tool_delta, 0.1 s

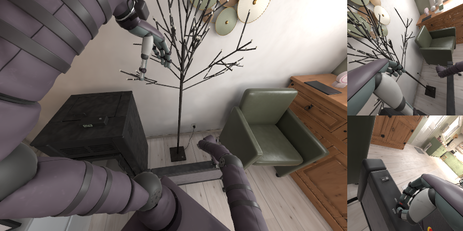R 357 991 413, 0 100 -1, 61 -1 -79, 18, tips 15 25 139, 21 58 140, 4 58 141, -13 59 136, -27 61 121. L -64 179 407, 0 100 0, -61 0 -79, 114, tips 15 24 137, 21 -109 141, 4 -109 141, -13 -110 136, -28 -111 118. Camera 1479, 0 71 71, 100 0 0

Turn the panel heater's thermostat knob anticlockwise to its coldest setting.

R500500500500500500491t500504500i500496500m500494499r500495500l500495500 L500500500500500500500
